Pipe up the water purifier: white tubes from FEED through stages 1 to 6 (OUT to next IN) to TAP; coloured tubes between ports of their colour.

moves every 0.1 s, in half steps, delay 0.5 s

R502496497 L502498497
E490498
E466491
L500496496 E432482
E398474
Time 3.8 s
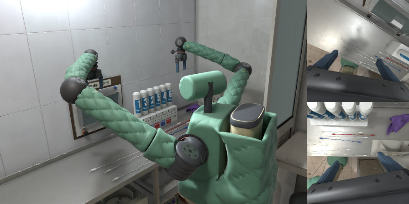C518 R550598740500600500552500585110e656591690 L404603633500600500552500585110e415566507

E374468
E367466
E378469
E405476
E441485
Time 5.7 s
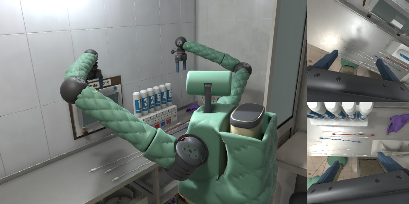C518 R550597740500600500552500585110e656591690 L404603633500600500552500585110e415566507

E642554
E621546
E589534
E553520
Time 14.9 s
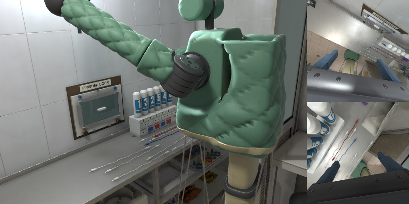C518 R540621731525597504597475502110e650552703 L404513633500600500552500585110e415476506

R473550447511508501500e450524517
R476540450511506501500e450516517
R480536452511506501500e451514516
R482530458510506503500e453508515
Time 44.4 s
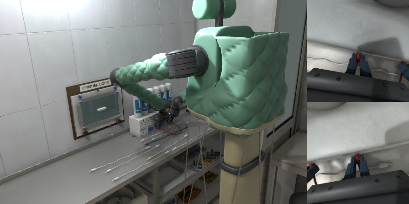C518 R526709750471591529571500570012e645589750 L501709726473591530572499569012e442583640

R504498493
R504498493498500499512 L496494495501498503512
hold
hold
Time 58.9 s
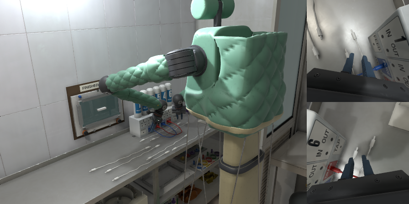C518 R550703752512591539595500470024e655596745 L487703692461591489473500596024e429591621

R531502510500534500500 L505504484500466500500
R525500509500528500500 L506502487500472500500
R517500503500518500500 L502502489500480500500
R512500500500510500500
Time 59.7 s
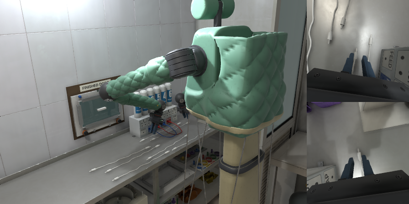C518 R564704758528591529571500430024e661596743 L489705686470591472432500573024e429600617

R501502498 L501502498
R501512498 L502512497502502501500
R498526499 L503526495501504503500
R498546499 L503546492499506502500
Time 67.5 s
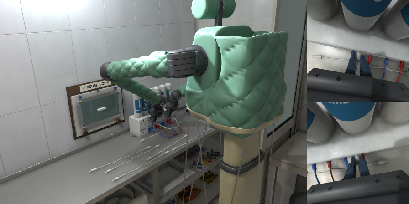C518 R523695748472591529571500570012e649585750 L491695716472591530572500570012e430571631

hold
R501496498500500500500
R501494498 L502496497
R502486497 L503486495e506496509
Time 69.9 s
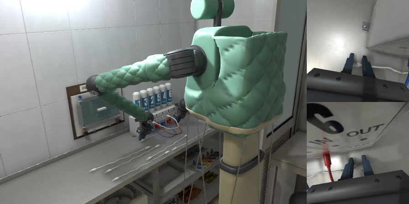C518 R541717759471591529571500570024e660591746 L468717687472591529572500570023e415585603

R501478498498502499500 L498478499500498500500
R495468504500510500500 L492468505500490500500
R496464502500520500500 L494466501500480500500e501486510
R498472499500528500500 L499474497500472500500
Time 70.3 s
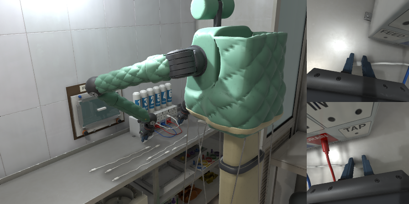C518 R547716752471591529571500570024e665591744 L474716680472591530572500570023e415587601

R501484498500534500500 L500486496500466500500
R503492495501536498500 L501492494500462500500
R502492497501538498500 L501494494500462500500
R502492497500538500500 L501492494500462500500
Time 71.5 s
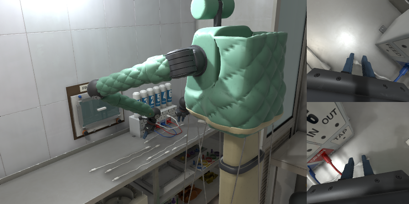C518 R549709752491592539598500521024e662595743 L474708679461591509523500597023e417592602

R504492493500538500500 L504492493500462500500
R506492494500538500500 L504494493500462500500
R504492493501538498500 L505494492500462500500e513516510
R504492493501538498500 L505494492502462501500e510502518
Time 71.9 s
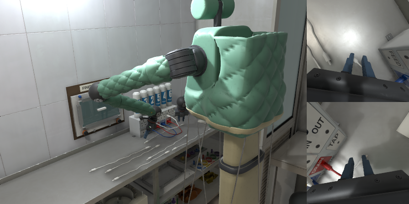C518 R550707751502591541600500494024e659598743 L475707678460592498496500600023e418596601

R504492490500538500500 L504492493502462501500e509502515
R504492493500538500500 L506492494500462500500
R504492493500536500500 L506492494500464500500
R503492492500534500500 L503492495500466500500
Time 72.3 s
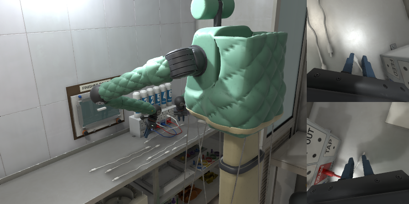C518 R551706750513591538595500468024e657601743 L476707677462592487469501595023e420600601

R503492492500530500500 L503494495500470500500
R501494494501522498500 L503496495500478500500
R500496496501512498500 L502496497500486500500
R500496496500506500500
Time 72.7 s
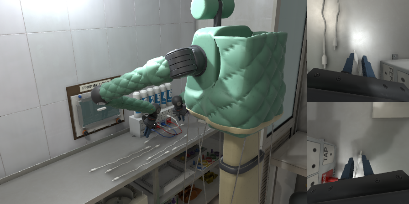C518 R552706749523591533583500444024e654604742 L477705676466591477444500583023e421601602

hold
R501496498
hold
L500498496
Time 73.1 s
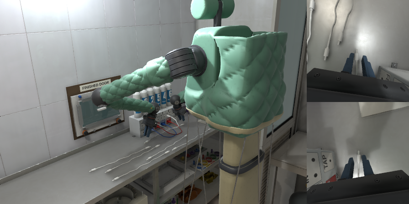C518 R552705748529591529570500429024e653606741 L478705675471591471429500571023e421603601

R499500497500502500500 L499502497500496500500
R498506499500508500500 L499508497500492500500
R498518499500514500500 L501518498500486500500
R497528501502520501500 L501528498500482500500
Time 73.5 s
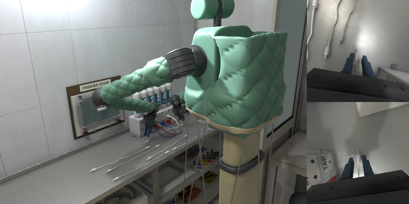C518 R552705748529591528569500428024e653606741 L478705676472591471428500570023e421603601

R498540499500520500500 L499540497500482500500
R499546497501518498500 L499546497500484500500
R499538497 L499540497
R499524497 L499526497
R499510497 L501512498
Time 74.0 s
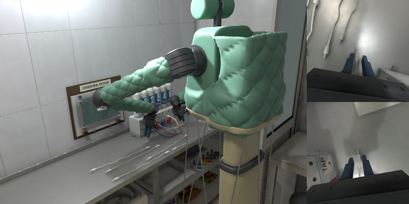C518 R552708748531591526564500423024e651608740 L478708676474591469423500564023e423607601

R500502496
hold
hold
R501500498500500500476 L499500497501500498477
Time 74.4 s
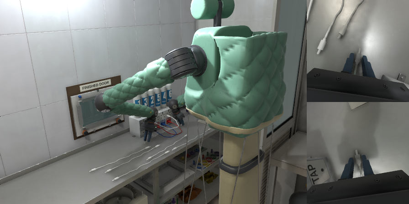C518 R552716749534591523556500417024e648613739 L478716676477591466418500557023e425611601

hold
hold
L502500497500500500500
R501498498 L502498497
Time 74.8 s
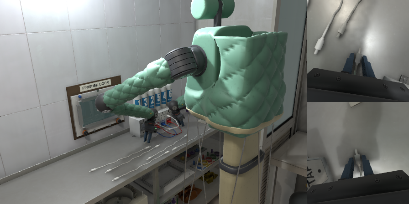C518 R552717749534591523556500417024e648613739 L478717676476591466418500557023e426612601

R500486496 L502488497
R503472492 L506474494
R518458476 L523458479
R537452455 L542452460
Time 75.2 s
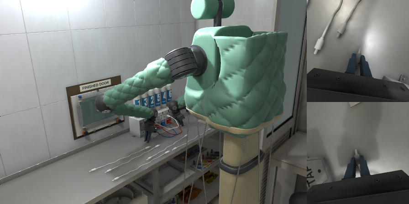C518 R552717748534591523556500417013e648613739 L478717676477591467418500557012e426612601

R559460435 L560460438
R572470422 L574470423
R576470420 L576470420
R567456431 L567456431
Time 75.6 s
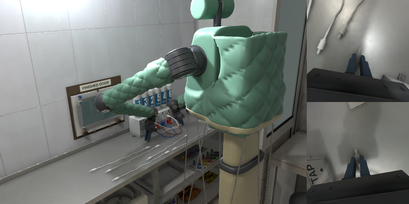C518 R553713747534591523556500417013e650611739 L480713675477591467418500557012e424610600

R549430448498496499500 L549432455498504499500
R531412465498488499500e534454510 L536414485498512499500
R518426483500476500500 L524428522500524500500
R513458491500468500500 L520458550500534500500
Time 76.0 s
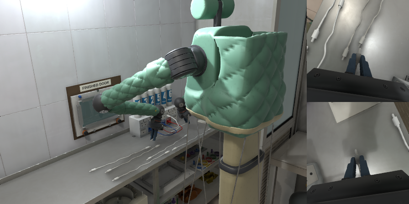C518 R567706732533591524556501417012e663607738 L494706661477592467418500557012e423611596

R512476496498462499500 L522476563499538502500
R511478497500460500500 L523478569500540500500
R513482501500460500500 L527484571500540500500
R518486502500462500500 L531486576503540499500
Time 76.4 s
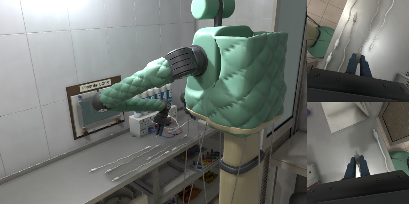C518 R574691725531591526563501423012e673599738 L502692657474592469423500564012e422607599

R521490508500462500500 L535490581503538499500
R523494512500462500500 L535494583500538500500
R524496515500460500500 L539496588500540500500
R524496515502460501500 L542496592503540499500
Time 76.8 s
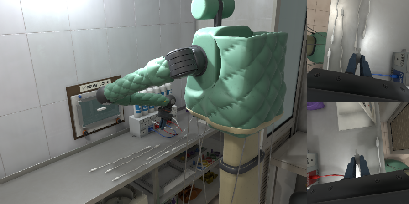C518 R577688725523591533582500443012e678594738 L507688671466591477444501583012e428601613

R525496516502462501500 L541496589503540499500
R524496515500460500500 L541498589500540500500
R523496512500460500500 L541496589500540500500
R521496511500462500500 L542496588501538498500
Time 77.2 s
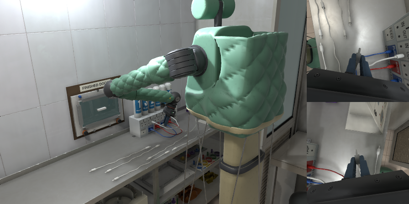C518 R582687728513591538595500468012e687588736 L514687689461591487470501595012e437597629

R523494512500462500500 L541496589503540499500
R521496511500460500500 L539496588503540499500
R522496509500460500500 L540498586503540499500
R522496507500460500500 L540500586500540500500
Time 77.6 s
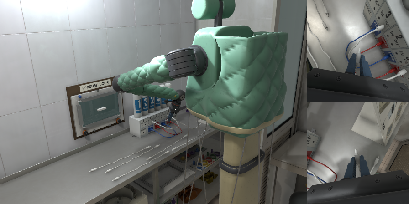C518 R587687731502591541600500496012e696581732 L523687709459591498498501600012e448592642

R518494502500462500500 L540506584500540500500
R514494500500460500500 L537512580501540498500
R512492496500460500500 L534522573503540499500
R510492492500460500500 L531530571503540499500
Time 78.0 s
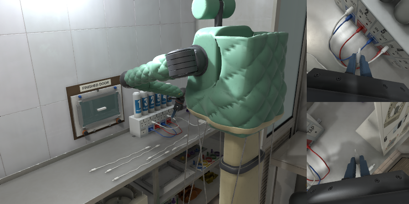C518 R591686734490591539597500524012e705575728 L531687727461591510526500597012e459588652

R507492488500462500500 L529540567501538498500
R503494488500466500500 L526548561500534500500
R495500492500478500500 L517558541500522500500
R489508498500490500500 L505566522503510499500
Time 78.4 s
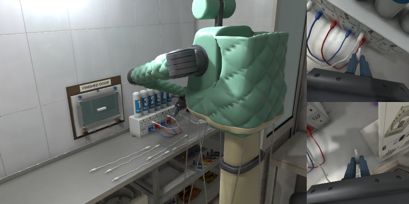C518 R595686735480591535586500550012e712569724 L539690745465591521552500585012e470587659

R488508500 L496554510503504499500
R489504498 L496538502
R494500499 L497516501
R499498497
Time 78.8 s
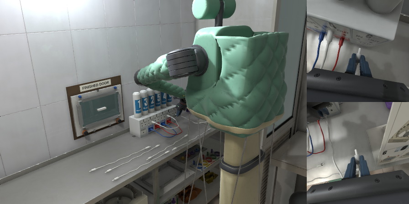C518 R596685733472591529573500569012e716566721 L545701758471591528570501571012e481592662

hold
hold
L500496496
hold
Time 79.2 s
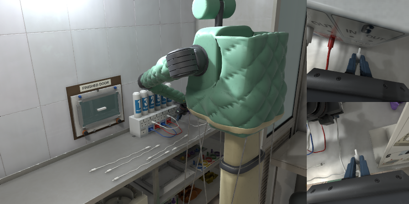C518 R593687734472591529572500570012e714567722 L544710760471591529572500570012e484597662

L496498500
L491498506
L485498512
L482494514
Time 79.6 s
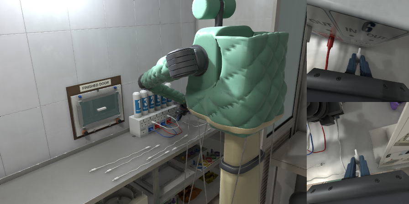C518 R594687734472591529572500570012e714567722 L544710760471591529572500570012e484597662

L479492515
L475490517502500504500
L470488521506500506500
L470488521507498507500
L467486522509498508500
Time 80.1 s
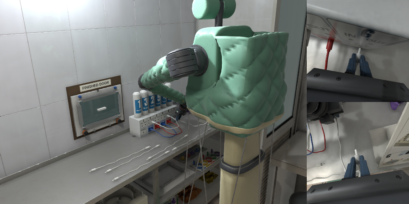C518 R594687734472591529572500570012e714567722 L542710762471591529571500570012e484597662

hold
L477488514507500507500
L483490508506500506500
L491490504505500503500
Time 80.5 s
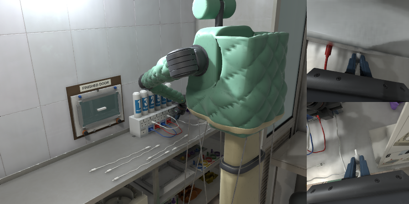C518 R594687734472591529572500569012e714568722 L540710764472592528572500570012e485597662

L498492496503498502500
L500492493
hold
hold
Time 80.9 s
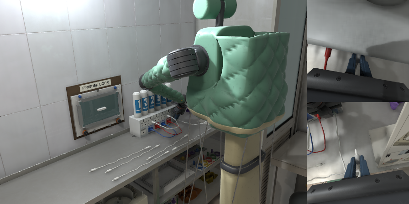C518 R594687734472591529572500569012e714568723 L540710764472592528572500570012e485597662

L499492494501500503510
L499492494501500503508
hold
hold
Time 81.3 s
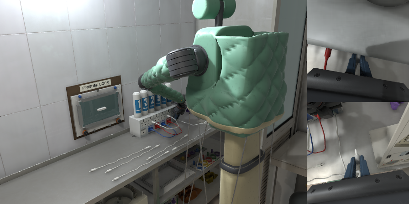C518 R593687734472592529572500570012e714567723 L540710764472592529571500570012e484597662

L502498497
L507498493
L511498486
L519498477
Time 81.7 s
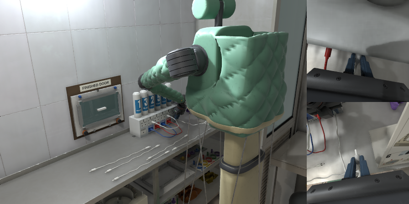C518 R594687734472591529572500570012e714567722 L540709764472591529572500570022e484596662

L525498471
L523496474
L516496482498500499500e514520497
L506498490e512518496
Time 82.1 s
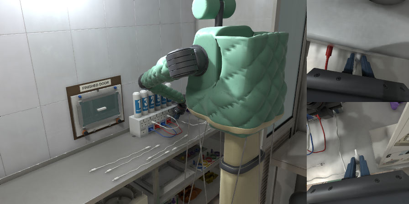C518 R594687734472591529572500570012e714567722 L541709763471591529571500570020e484597662

hold
L499496497
hold
hold
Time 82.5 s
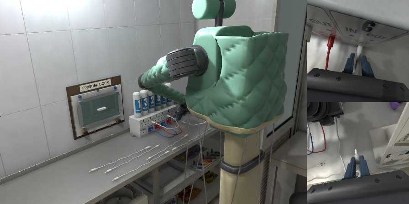C518 R594687734472591529572500570012e714567722 L545709759471591529572500570020e484597662

hold
hold
L500494496
hold
hold
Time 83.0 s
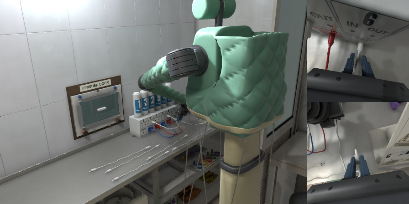C518 R594687734472591529572500570012e714567722 L546710758472592528572501570020e484598661

hold
L499498497500500500489
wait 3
L496496500
L490494505502500501500
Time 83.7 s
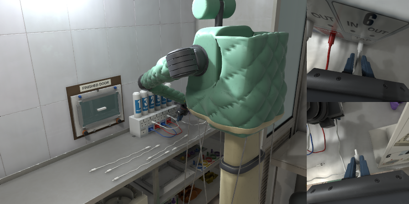C518 R594687734472591529572500570012e714567722 L546709758472592528572501570020e484598661

L483494513503500502500
L481494516505500503500
L479494515505500503500
L474492519504500505500
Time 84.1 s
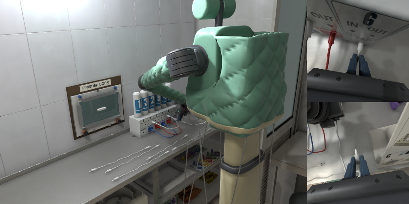C518 R594687734472591529572500570012e714567722 L545710758472592528572501570009e484598661

L471494520504498505500
L477500514
hold
hold
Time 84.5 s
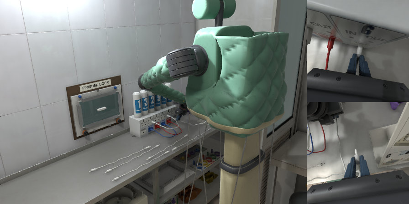C518 R594687734472591529572500569012e714567722 L544709760471591530572500570009e484597662

L491506499502500501500
L491506499502500501513
hold
hold
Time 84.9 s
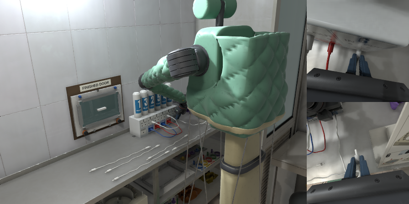C518 R594687734472591529572500570012e714568723 L541707763469590531571500570011e484596662

hold
hold
hold
hold
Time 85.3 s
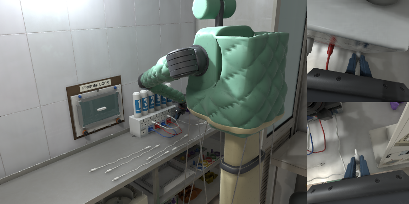C518 R594687734472591529572500570012e714568723 L540708763469590532571500570024e484597662

hold
L503498495
L510500487497500498500
L518500483495500497500
